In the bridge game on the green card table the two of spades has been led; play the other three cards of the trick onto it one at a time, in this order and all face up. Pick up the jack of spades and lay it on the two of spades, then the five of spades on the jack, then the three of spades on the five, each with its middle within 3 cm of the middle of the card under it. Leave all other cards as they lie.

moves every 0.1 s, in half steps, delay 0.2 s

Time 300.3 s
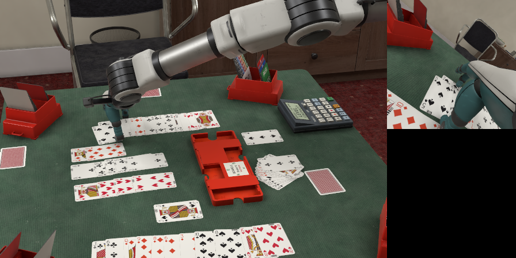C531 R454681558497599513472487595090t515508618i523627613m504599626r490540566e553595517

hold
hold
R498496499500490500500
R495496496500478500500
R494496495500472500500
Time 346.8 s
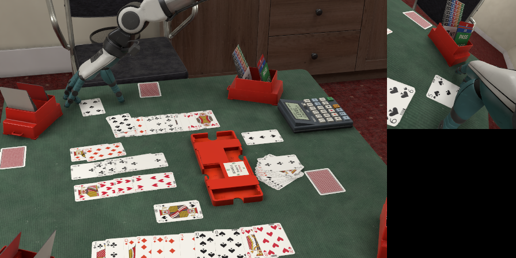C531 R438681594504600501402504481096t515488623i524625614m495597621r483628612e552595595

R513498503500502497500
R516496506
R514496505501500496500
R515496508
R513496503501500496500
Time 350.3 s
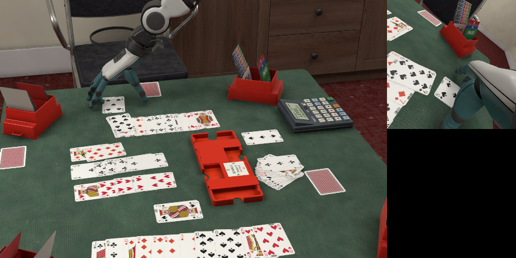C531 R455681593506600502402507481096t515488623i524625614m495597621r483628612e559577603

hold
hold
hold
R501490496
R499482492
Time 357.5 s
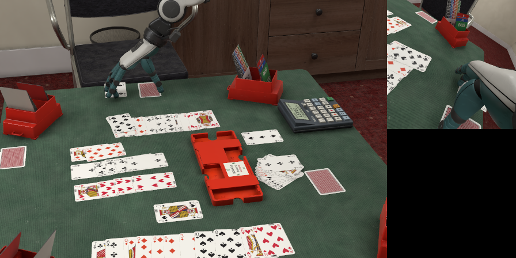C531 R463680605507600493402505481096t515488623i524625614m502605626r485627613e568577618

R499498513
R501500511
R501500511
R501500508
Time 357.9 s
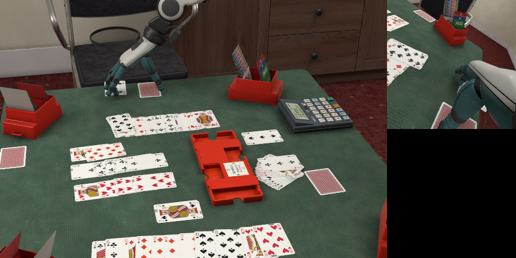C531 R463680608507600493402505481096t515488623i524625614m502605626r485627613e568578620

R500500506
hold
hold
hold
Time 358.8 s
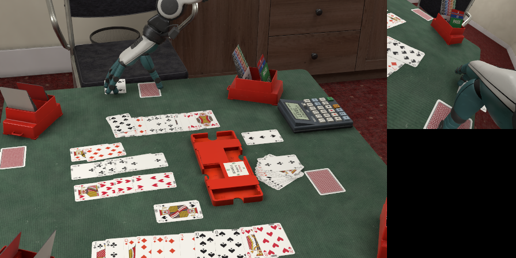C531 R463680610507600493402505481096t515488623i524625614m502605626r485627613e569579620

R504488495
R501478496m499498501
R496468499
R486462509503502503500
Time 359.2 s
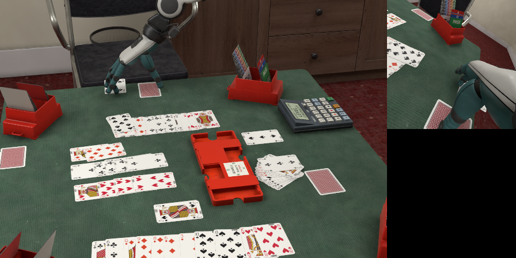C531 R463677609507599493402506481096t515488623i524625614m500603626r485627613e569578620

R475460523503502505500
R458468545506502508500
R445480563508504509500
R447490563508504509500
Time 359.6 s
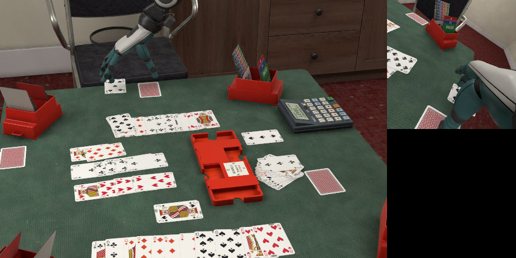C531 R457672615504600495402503482096t515488623i524625614m500603627r485627613e568578619

R457494552505504510500
R467496540505504507500
R476496530503502505500
R488498516
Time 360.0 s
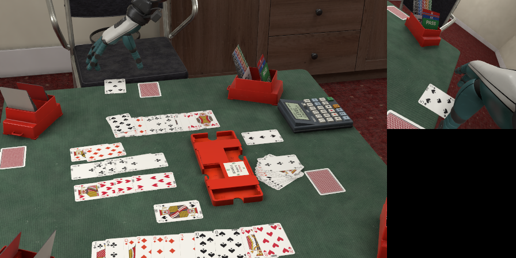C531 R446671627498600499401498485096t515488623i524625614m500603627r485627613e564590616

hold
hold
hold
hold
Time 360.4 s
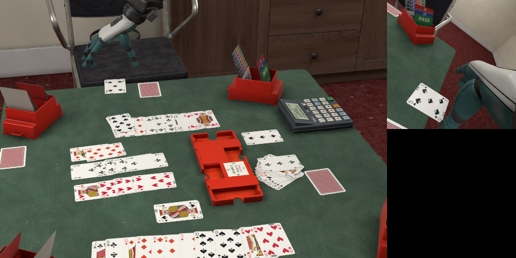C531 R445671629497600499401497485096t515488623i524625614m500603627r485627613e563593615

hold
R503494497
R501494496
hold
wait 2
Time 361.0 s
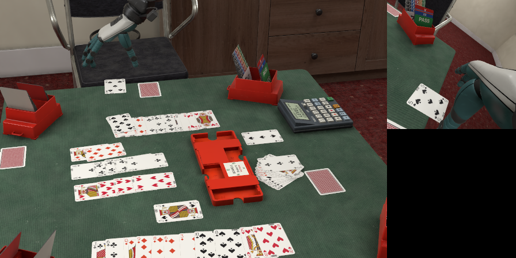C531 R445671628497600499401497485096t515488623i524625614m500603627r485627613e563593615

Ri500501499
Ri500498501r500498501
Ri500492505m502501499r500476508
Ri500487507m504503499r502435500
Ri500486507m505503499r504420470
Ri500489505m504503499r505439450
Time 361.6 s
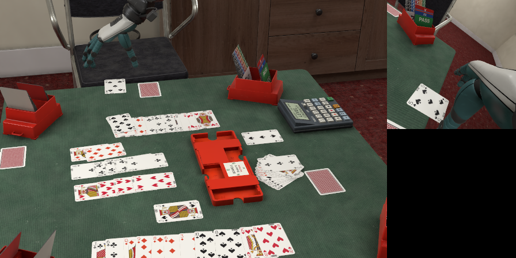C531 R445671628497600499401497485096t515488623i524617619m502604626r485600621e563593615

hold
hold
Rr500499493
Rt500510501i500495501m500494500r500501494
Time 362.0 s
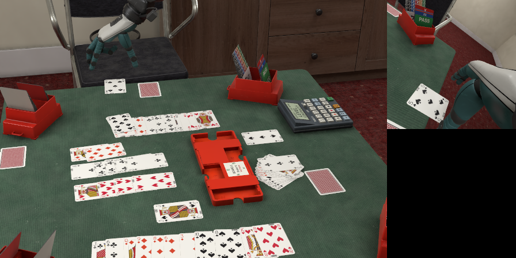C531 R445671628497600499401497485096t515488623i524606624m506607625r490539572e563593615

R503498500t500515501i500488501m500488500
R503502500t500511501i500487501m500488500r500501498
R501506498t500506500i500490500m500489500
R503506497t500503500i500496500m500495500
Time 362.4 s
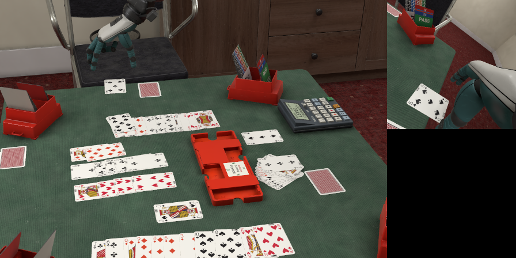C531 R445671629497600499401497485080t515501624i523595626m506596625r490540566e563593615

R503508497t500506500i500499500m500499500
R503508500t500501500i500499500m501499500
R501508498
R503508497
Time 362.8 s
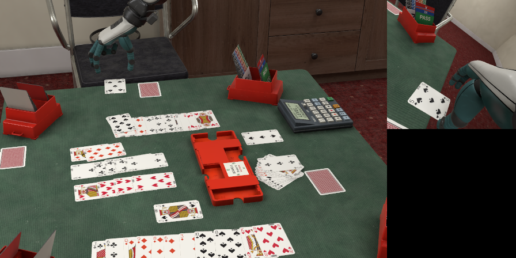C531 R445674629497600499401497485071t515505624i523591626m506592625r490540566e562595615

R503508497m500499500
R501506498
R501504498
R503500497
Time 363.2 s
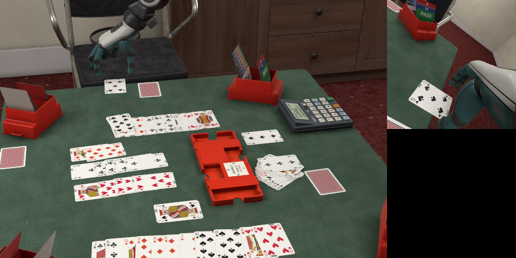C531 R445676629497600499401497485072t515503624i523590626m507590625r490540566e562597614

R504498498
hold
hold
R501496498
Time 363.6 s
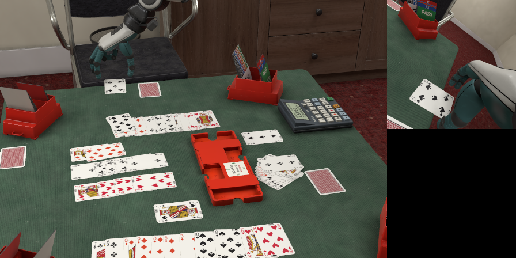C531 R445677629497600499401497485072t515503624i523590626m507590625r490540566e562597614

hold
hold
R503504503
R503514505
R503520503
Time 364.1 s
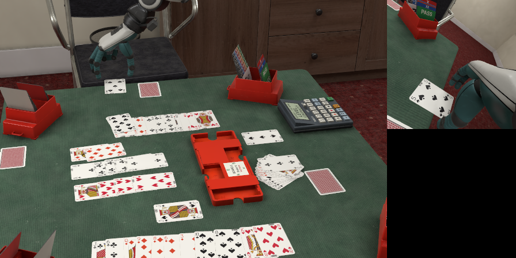C531 R445678629497600499401497485072t515503624i523590626m507590625r490540566e562598614

R501518498
R501512498
R504510498
R503502500
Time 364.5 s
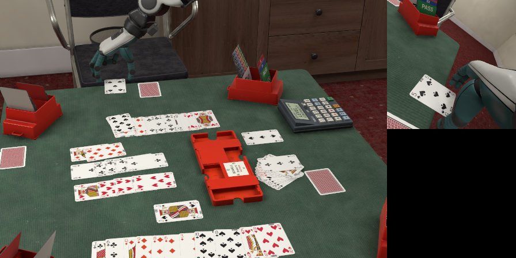C531 R445682629497600499401497485072t515503624i523590626m507590625r490540566e561603613

R503498500
hold
hold
Rt500506500i500496500m500495500
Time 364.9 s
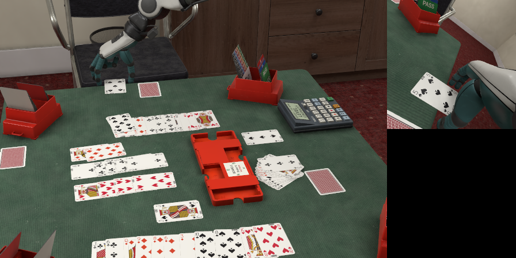C531 R445683629497600499401497485072t515503624i523590626m507590625r490540566e561603613

hold
Rt500506500i500496500m500495500
Rt499505500i500496500m500495500
Rt499505500i500496500m500495500
Rt500505500i500495500m500495500
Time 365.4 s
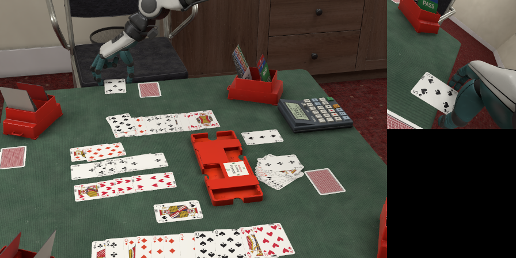C531 R445683629497600499401497485062t516509624i523586625m507585625r490540566e561603613

Rt500504500i500495500m500495500
Rt500498500i500495500m500501500
Rt500497500i500495500
Ri500495500
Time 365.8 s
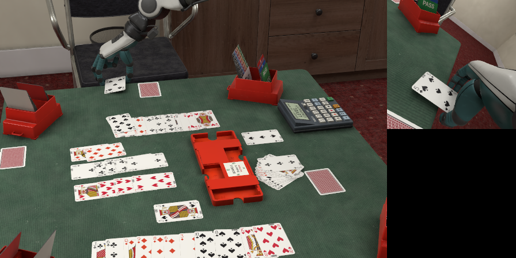C531 R445683629497600499401497485050t515514624i523579626m506579625r490540566e561603613

Ri500495500
Ri500495500
Ri500495500
Ri500498500
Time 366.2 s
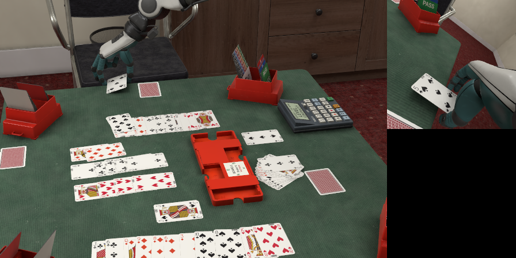C531 R445683629497600499401497485052t515511624i523574626m507582625r490540566e561603613

Rt500506500i500499500m500497500r500500499
Rt500508500i500499500m500496500r500500497
Rt500506500i500494500m500495500r499500500
Rt500505500m500495500r500500501
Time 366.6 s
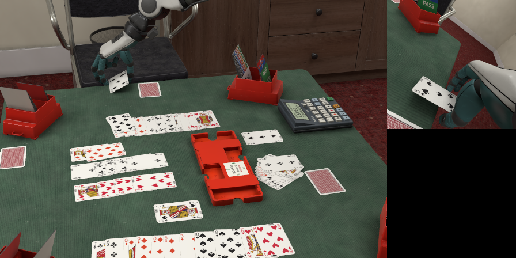C531 R445683629497600499401497485046t515515624i523571626m506580625r490540565e561603613

Rt500504500i500494500m500495500
Rt500504500i500494500m500495500
Rt500504500i500494500m500495500
Rt500504500i500494500m500495500
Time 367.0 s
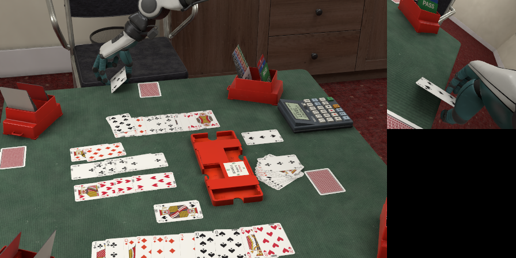C531 R445683629497600499401497485035t515520624i523565626m506575625r490540566e561603613

Rt500504500i500494500m500495500
Rt500504500i500494500m500495500
Rt500505500i500494500m500495500
Rt500505500i500494499m500495500
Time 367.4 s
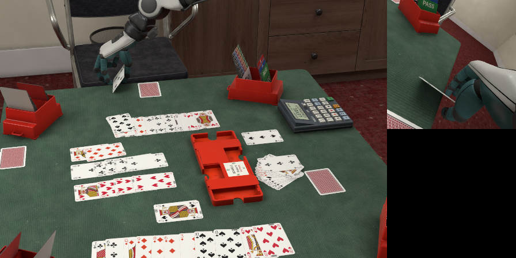C531 R445683629497600499401497485024t515524624i523557626m506568625r490540566e561603613

Rt500505500m500495500
Rt500505500m500495500
Rt500505500i500499500m500495500
Rt500505500m500495500
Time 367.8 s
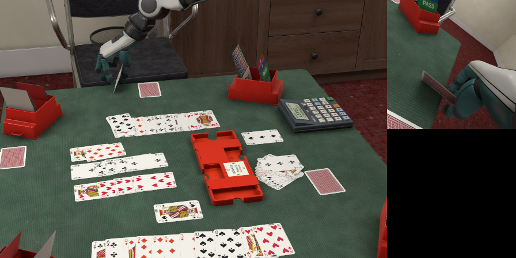C531 R445683629497600499401497485011t515530624i524551625m506562625r490540566e561603613

Rt500505500m500495500
Rt500505500m500495500
Rt500505500m500495500
Rt499505500m500495500
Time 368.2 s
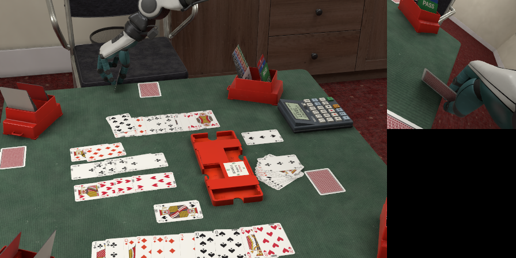C531 R445683629497600499401497485003t515535624i524550625m506556625r490540566e561603613

Rt499505500
Rt500503499i500498500m500499499
Rt501506498i499496499m500498498r500500497
hold
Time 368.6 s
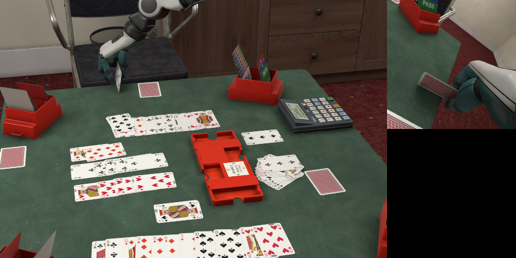C531 R445683629497600499401497485000t515539625i524551626m507552626r490540566e561603613

Rt501507498i499494498m499496499r500500497
Rr500500497
Ri499498499r500500497
Ri499499499
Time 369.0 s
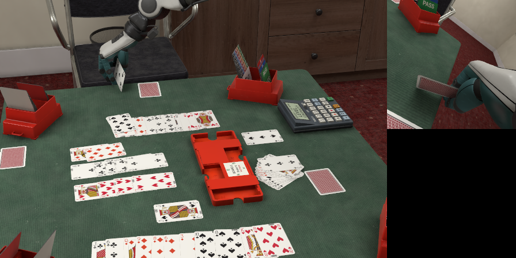C531 R445683629497600499401497485000t515541624i524549625m506551625r490540563e561603613

R503492497t500504499i499501500r500501498
R503488497t501504499i500499500r500501500
R503486500
R504486498i500501500
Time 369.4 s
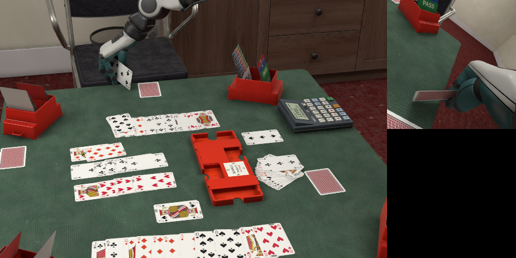C531 R445682629497600499401497485000t514540624i523547625m506550625r490541560e561603613

R504484495
R502484494
R504488493
R506492490t501505498
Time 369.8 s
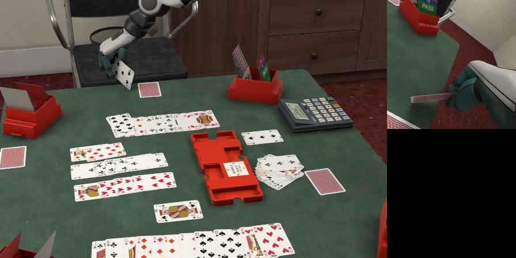C531 R445681629497600499401497485000t515541624i523549625m506550625r490541561e562600614

R506494487
R508496485r500500499
R508496485i500498499
R506494487
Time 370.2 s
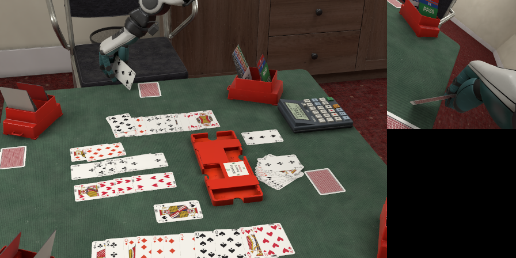C531 R446680627497600499401497485000t515542624i523550625m506550625r490541561e562597615

R504494490
R505496491m500498499e502502504
Re502504504
hold
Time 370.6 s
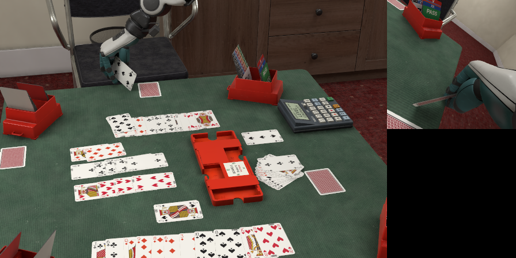C531 R446680625497600500401497485000t515542624i524550625m506550625r490541560e563595615

hold
Rr500500499
Rt501502499i499501500m500501499r500500501
Rt500495500i501507500m501507500r500499504
Rt500491501i501511501m500511501r500499506
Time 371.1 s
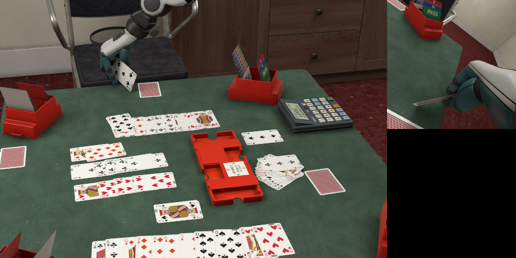C531 R447680625497600499401497485000t515542624i524550625m506550625r490541559e563595616

Rt500491501i500510501m500509501r500499505
Ri499506500r500500503
hold
hold
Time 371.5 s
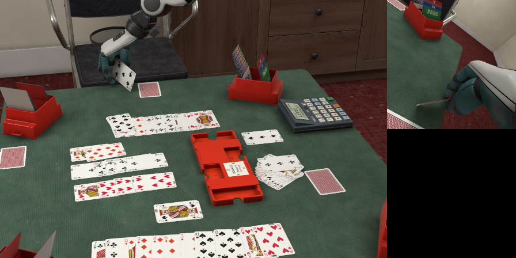C531 R447680625497600499401497485013t515533625i524561626m506561626r490540565e563595616

hold
hold
Rt500506500i500496500m500494500
hold
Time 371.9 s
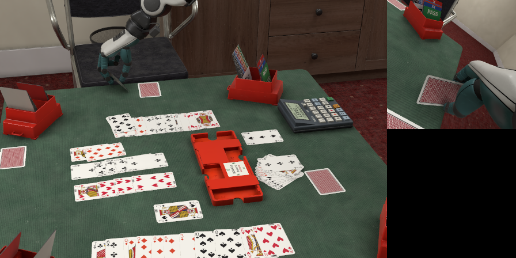C531 R447680625497600499401497485014t515532625i523561625m506561626r490540566e563595616

Rt500506500i500496500m500494500
Rt500505500i500495500m500494500
Rt500502500
Rt500500499i500495500m500499499
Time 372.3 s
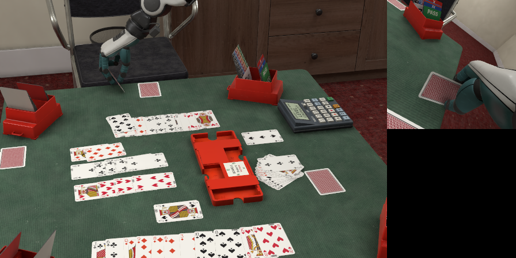C531 R447680625497600499401497485003t515538625i523557625m506555626r490540566e563595616

Rt500504499i500498500m500497498
Rt501509498i500499499m500495498r500500499
Rt501513496i499498498m500493497r500500497
Ri499497498
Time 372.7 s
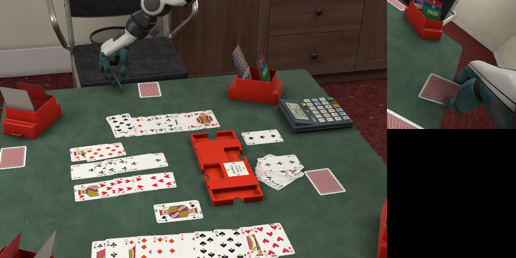C531 R447680625497600499401497485000t515539625i523553625m506554626r490540566e563595616

Rm499492496r500500497
Rt500509497r500500497
hold
Rr500500497
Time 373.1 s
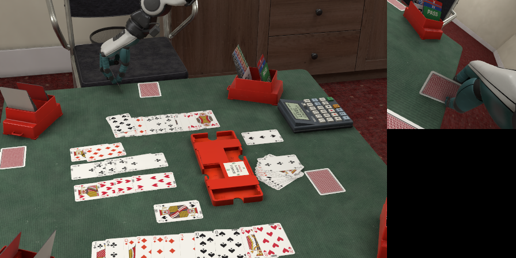C531 R447680625497600499401497485000t515541624i523553624m507554626r490541562e563595616

hold
R503496497m499492496r500500497
R501492496
R502488494
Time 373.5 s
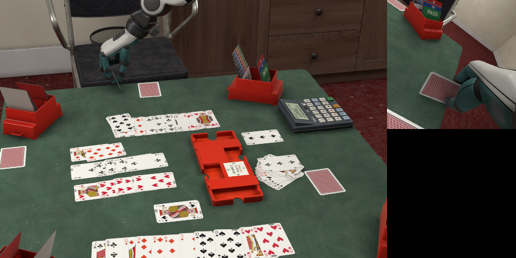C531 R447680625497600499401497485000t515541624i523552624m506554626r490541559e563595616

R505484491r499501498
R508478485
R511470478
R514466469m500495498r500501499
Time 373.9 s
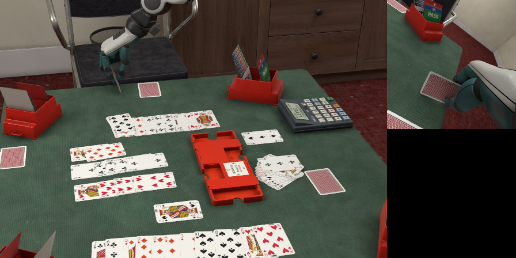C531 R447677623497600499401497485000t515541624i523553624m506552625r490542557e564592616

R515462462t500507498i500497499m500497499
R514466459r500501500
R515470462
R512478474r500500501
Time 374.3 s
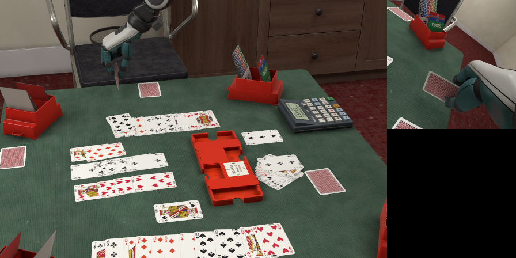C531 R450670615497600500401497485000t515541624i524553625m506552626r490543556e565581615

R508488485
hold
hold
R503496500
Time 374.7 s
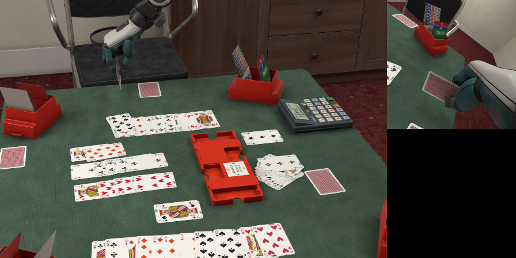C531 R451669613497600499401497485000t515541624i524553625m506552626r490543557e565576614

R504492493
R509488481
R515480462502506501500
R519474448502514504500
R524474428502522507500
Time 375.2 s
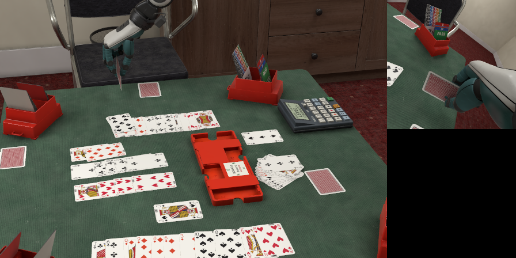C531 R452667609497600500401497487000t515541624i524553625m506552626r490543557e565571612

R531478416503530508500
R538480405502534510500
R538482405504536511500t500509497i499496499m500495498
R537488410504536511500t500510497r500500499
